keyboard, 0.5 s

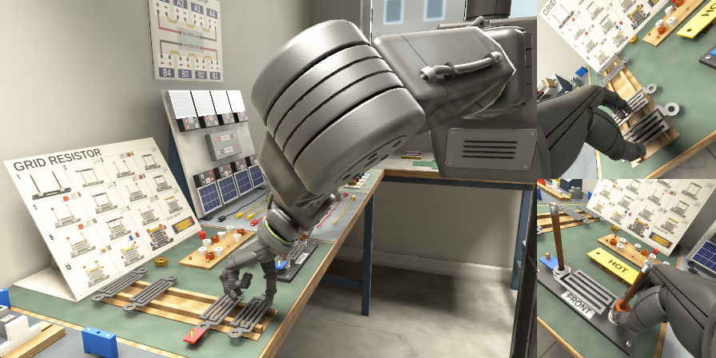R 73 330 882, -8 94 -34, -97 0 23, 7, tips 13 25 104, 13 52 105, 6 38 53, -9 36 47, -18 35 43. L -35 327 585, 0 100 0, 92 0 -39, 47, tips 13 -9 105, 20 -69 106, 5 -69 106, -8 -34 56, -17 -33 50. Base. Camera 378, 0 22 98, 100 2 0

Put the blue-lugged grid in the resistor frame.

R> f1 x7 thumb 0 -3 1 index 0 3 1 L> d1 f3
